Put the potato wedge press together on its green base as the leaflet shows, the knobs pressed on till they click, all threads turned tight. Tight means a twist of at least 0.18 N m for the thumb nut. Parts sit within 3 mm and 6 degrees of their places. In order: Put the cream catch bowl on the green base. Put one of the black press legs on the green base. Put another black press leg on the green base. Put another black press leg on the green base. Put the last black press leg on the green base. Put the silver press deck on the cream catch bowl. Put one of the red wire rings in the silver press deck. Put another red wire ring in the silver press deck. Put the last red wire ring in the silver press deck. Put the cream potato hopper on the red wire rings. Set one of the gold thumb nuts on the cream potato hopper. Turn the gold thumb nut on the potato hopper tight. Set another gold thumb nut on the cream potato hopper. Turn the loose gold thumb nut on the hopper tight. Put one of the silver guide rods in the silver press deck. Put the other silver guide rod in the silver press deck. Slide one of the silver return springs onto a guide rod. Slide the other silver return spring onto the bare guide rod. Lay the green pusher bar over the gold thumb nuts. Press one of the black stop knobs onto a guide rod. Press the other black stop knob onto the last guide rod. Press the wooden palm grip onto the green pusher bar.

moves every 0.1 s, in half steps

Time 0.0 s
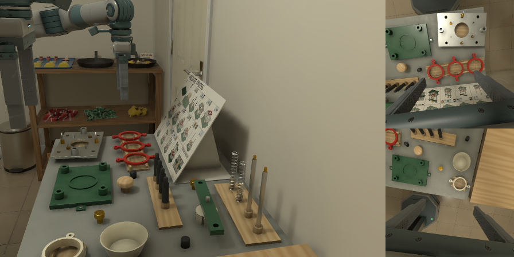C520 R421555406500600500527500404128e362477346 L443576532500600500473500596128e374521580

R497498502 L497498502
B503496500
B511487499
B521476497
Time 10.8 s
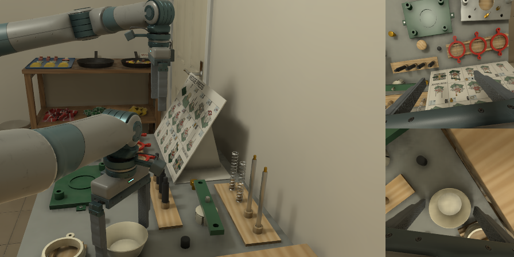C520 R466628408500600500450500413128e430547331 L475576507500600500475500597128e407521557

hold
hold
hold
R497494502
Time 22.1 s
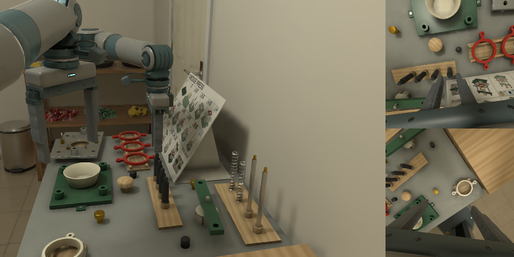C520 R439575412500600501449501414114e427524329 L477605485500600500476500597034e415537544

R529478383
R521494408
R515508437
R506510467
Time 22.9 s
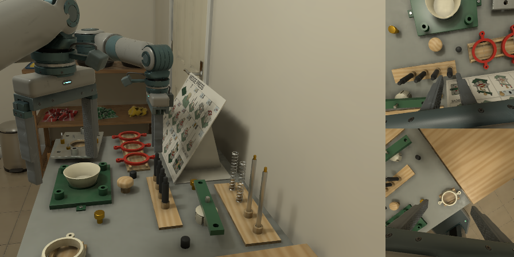C520 R444575392500600500449500414114e415529315 L477605485500600500476500597034e414537544

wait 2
R496498505 L494496502
hold
R496496505
hold
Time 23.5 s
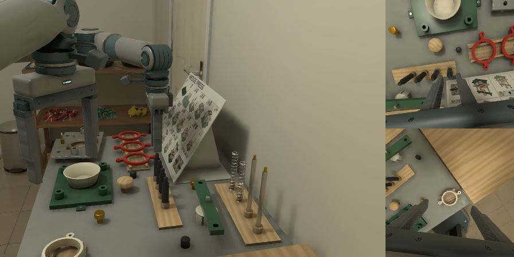C520 R443575393500600500449500414114e415529316 L476605485500600500476500597034e414537545

hold
hold
L498516501502500499500
L499534503
L499556503
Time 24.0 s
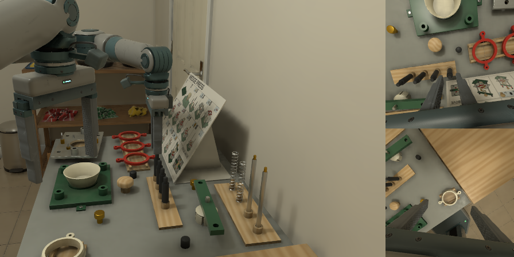C520 R443574393500600500449500414114e415529316 L476607485500600500476500597034e415538545

L499564503
L498560501
L498546501
L496526501
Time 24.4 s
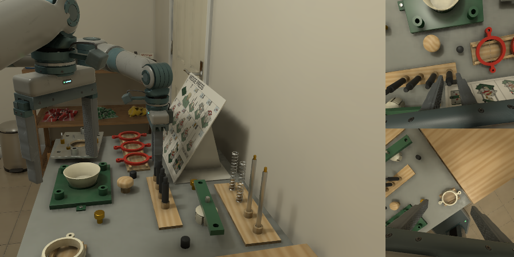C520 R443574393500600500449500414114e415529316 L477618486500600500476500597034e415545544

hold
hold
L498498501500500500476
hold
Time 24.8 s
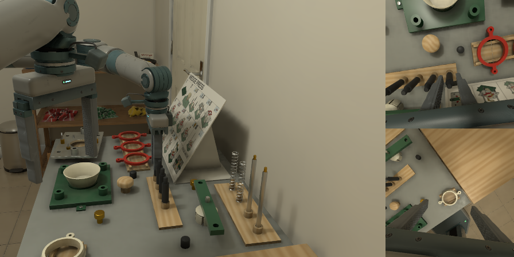C520 R443574393500600500449500414114e415529316 L476620485500600500476500597029e415546544

hold
hold
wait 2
L497476502
L494452502
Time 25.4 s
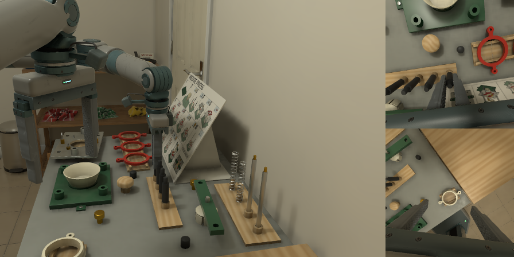C520 R443574393500600500449500414114e415529316 L476619485500600501476500597018e415546544

Re504502502 L486420505e496452508
R497498502 L468406507
L434408517
L400426528
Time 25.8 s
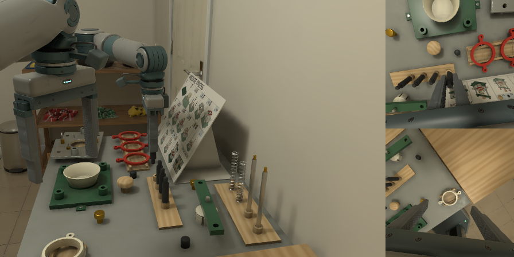C520 R443574393500600500449500414114e415529316 L472604486501600501476500597018e413536549

L376454535e455472589
Re501498502 L365480537
L360506536499498503500
L363522534
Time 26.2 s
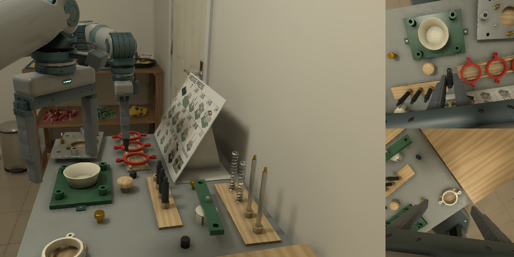C520 R443574393500600500449500414114e415529316 L449599493502600500476500597018e404532565

L384540529
L413550521
L450554512
L477552506
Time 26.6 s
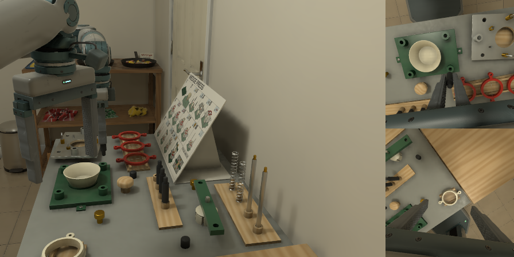C520 R443574393500600500449500414114e415529315 L433607497501600500475500597018e398537574

L491534501
L496516501
hold
hold
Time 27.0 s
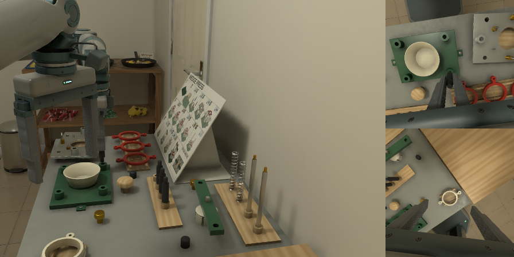C520 R443574393500600500449500414114e415529316 L432611497500600500475500597018e398540575

hold
L499502503
L499504503500502500500
L499508503
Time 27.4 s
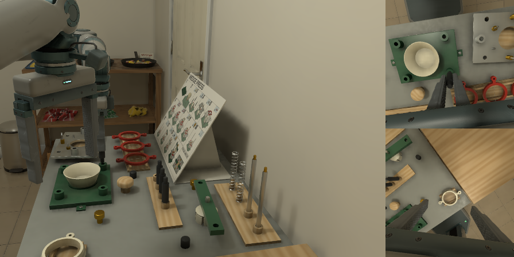C520 R443574393500600500449500414114e415529316 L432612497500600500476500597018e398541575

L498508501
L498510501
L498510501499500498500
L498510501
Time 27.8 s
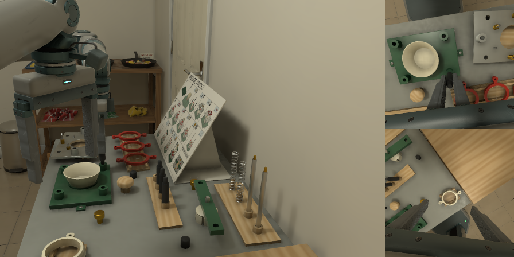C520 R443574393500600500449500414114e415529316 L432614497501600500476500597018e398542575

L497510502
L497510502
L498510501
L498510501
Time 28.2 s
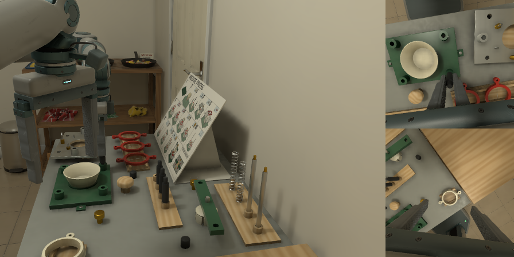C520 R443574393500600500449500414114e415529316 L432616497501600500476500597018e398543575

L498510501
hold
hold
hold
L497500499500500500513
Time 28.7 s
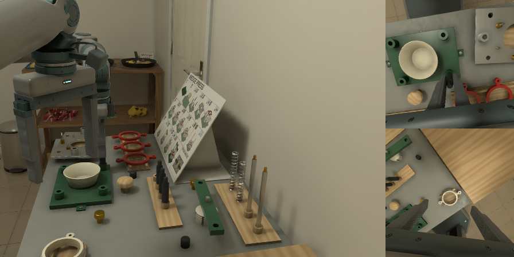C520 R443574393500600500449500414114e415529316 L432617497501600500476500597018e398544575

hold
hold
L497498502
R501500504 L497494502
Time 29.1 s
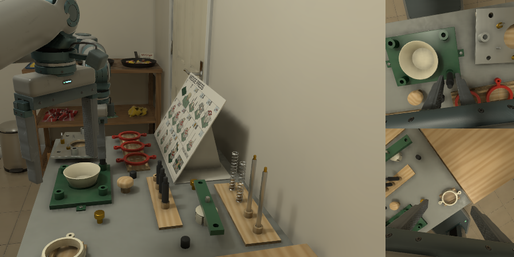C520 R443574393500600500449500414114e415529316 L432618497501600500476500597031e398544575

R512506521 L497474502
R527516542 L498450501
R548530569 L498428504
R565540591500500500476e572504584 L494418512e492448506
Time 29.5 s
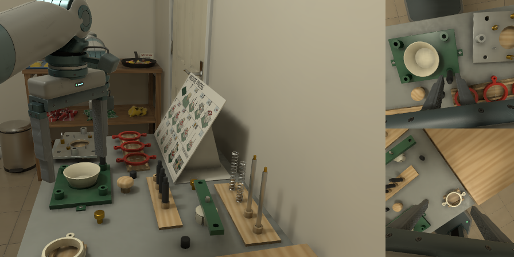C520 R448577399500600500449500414114e421529321 L432610497501600500476500597031e398540575

R574546604 L478416542e468446534
R578550609499500498460 L462416575
R577550612499500498466 L445420603
R577550612501500497462 L437424616
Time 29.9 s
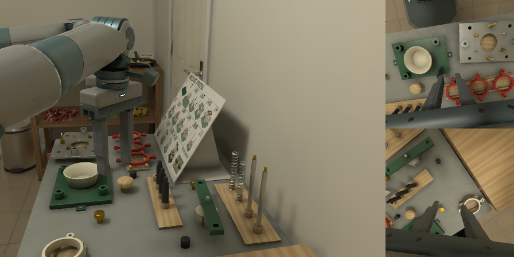C520 R462586418499600500449499414056e434531339 L427596508501600500476500597031e389531585

R579552611 L434430623
R579556608501500497500 L435434625
R577558605 L435438628e376484578
R571558599 L433440629e374484567
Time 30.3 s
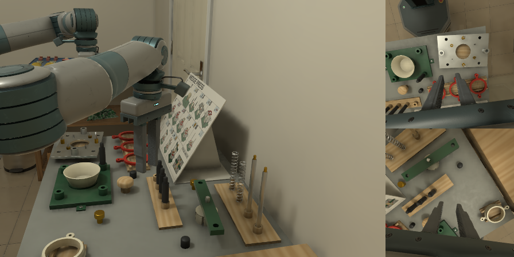C520 R477597437499600499449499414034e444536360 L416584531501600499476501597031e368527601

R556550578 L434444626
R540542555 L435452620
R524524527 L446468601502500503500
L459482574
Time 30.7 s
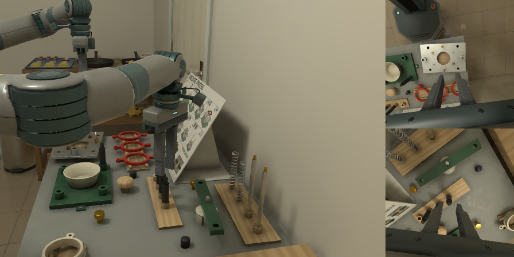C520 R485604449499600499449499414034e448540373 L405575553501600499476501597031e345527611

L477492540
hold
L497498502
hold
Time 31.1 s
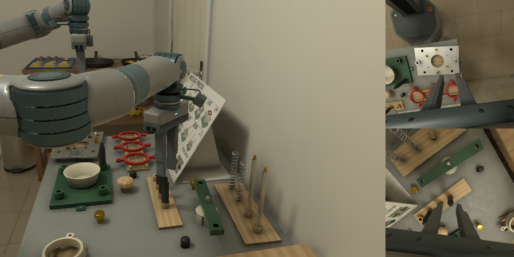C520 R486605449500600500449500414034e448540373 L402574558500600500476500597031e340528612

hold
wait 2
R498498494 L499498496
L501498494
hold
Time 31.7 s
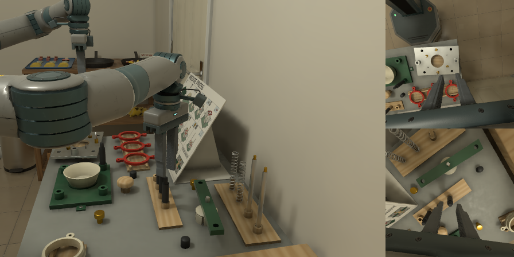C520 R486605449500600500449500414034e448540373 L402574558500600500476500597031e340528612

hold
hold
R496516498500502500500
R496536498
R495556496
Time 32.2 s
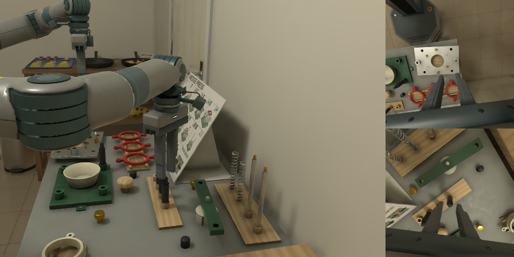C520 R485608449500600500448500414034e448541372 L402574558500600500476500597031e341528612

R498562497
R498560497
R499546498e499518503
R499528498e499512503
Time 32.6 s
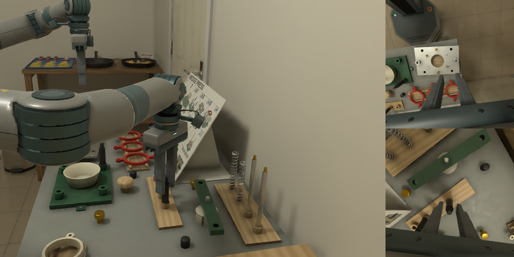C520 R485617449500600500448499415034e448547372 L402574558500600500476500597031e341528612

Re501502504
hold
R499498498502500499475
hold
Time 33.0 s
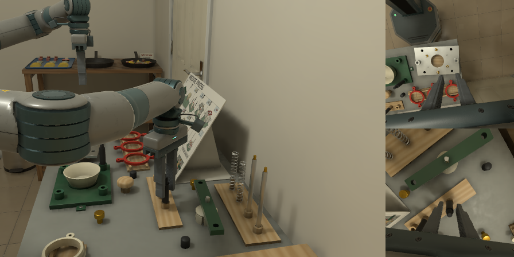C520 R485620449500600500448500414034e448547372 L402574558500600500476500597031e341528612

hold
hold
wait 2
R497476499
R494454499
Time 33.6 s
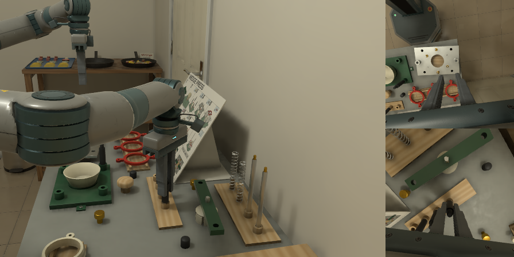C520 R485619449500600500448500414018e448546372 L402574558500600500476500597031e341528612

R482428502
R463418506
R429422517
R399440526
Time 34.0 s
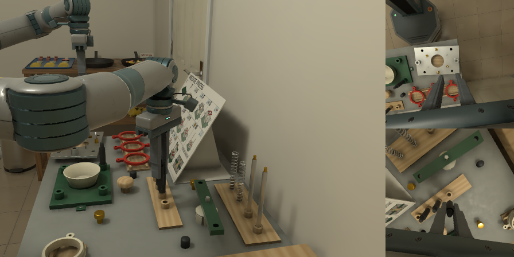C520 R482608450501600500448501415018e447540371 L402574558500600500476500597031e341528612

R378464531
R369482532
R366498531499500503500
R371510531
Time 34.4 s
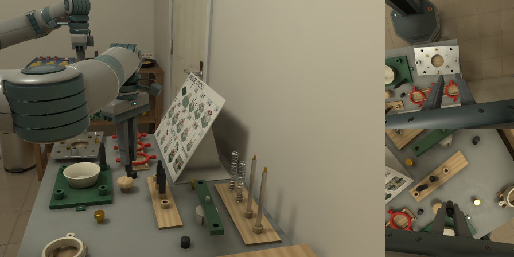C520 R460601456501600500448501414018e447537372 L402574558500600500476500597031e341528612

R393526528
R422538520
R455546509e503522515
R480546502e502524506
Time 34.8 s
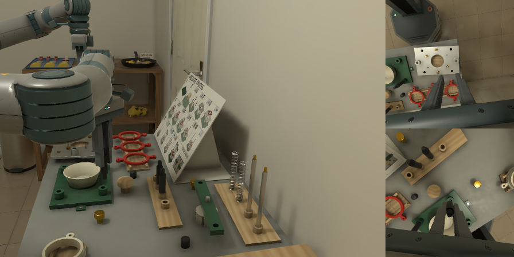C520 R442608461500600499448500414018e448540376 L402574558500600500476500597031e341528612

R494532499
hold
hold
hold
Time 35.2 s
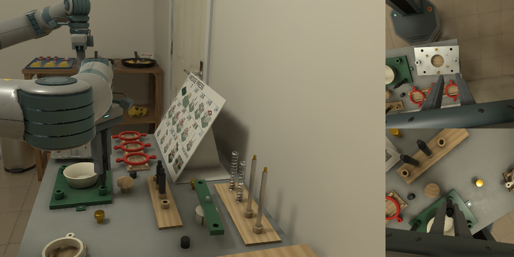C520 R441612461500600500448500414018e448542376 L402574558500600500476500597031e341528612

hold
R498500497
R495504496
R495508496
R498510497
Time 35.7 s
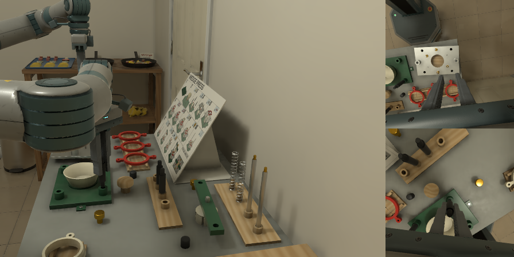C520 R441613460500600500448500414018e448543376 L402574558500600500476500597031e341528612

R499510498
R499510498
R499510498
R498510497
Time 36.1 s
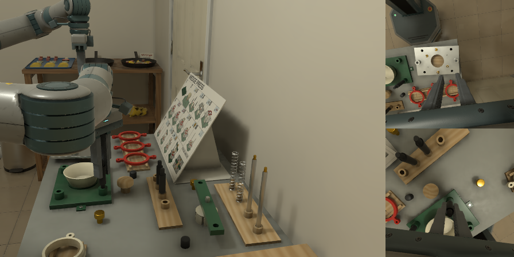C520 R441615460500600500448500414018e448544376 L402574558500600500476500597031e341528612

R498510497
R498510497
R499510498
R499510498
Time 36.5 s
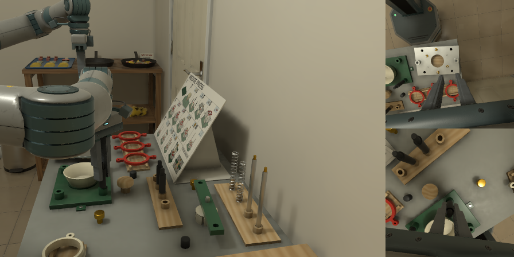C520 R441617460500600500448500414018e448546376 L402574558500600500476500597031e341528612

hold
hold
hold
R498498497500500500513
hold
